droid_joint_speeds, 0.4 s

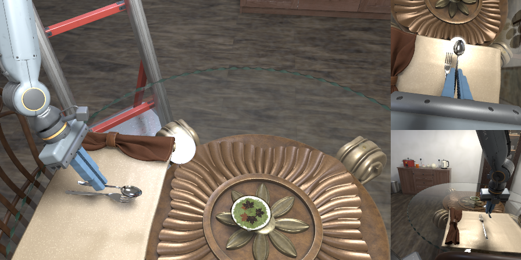R joints 34 58 92 48 29 58, 610 -286 859, 33 22 -92, 70 -71 8, 7. Torso joints 782. Camera 1199 -381 1603, -58 38 -73, 58 81 -4

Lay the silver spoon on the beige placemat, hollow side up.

[0.30, 0.42, -0.50, 0.23, 0.33, -0.48, 1.00, 0.000]
